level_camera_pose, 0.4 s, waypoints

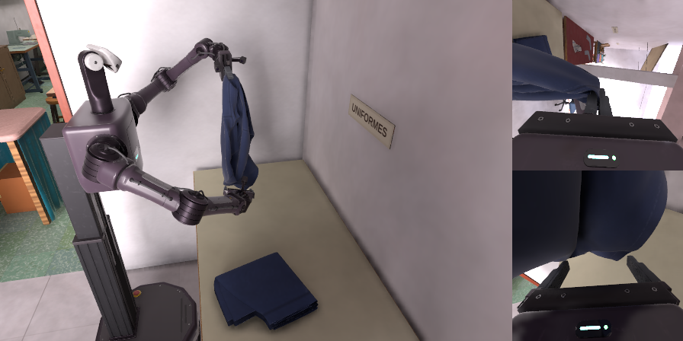R -98 882 1285, -13 33 94, 98 18 7, 109. L -105 353 1287, 26 26 -93, 4 -97 -25, 3. Base. Camera 1033, -1 52 86, 100 1 0
R476721571487533594598518507109 L474588572526526407504403475003 B500500500

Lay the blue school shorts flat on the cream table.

R475720575 L474588572526525407504403475000
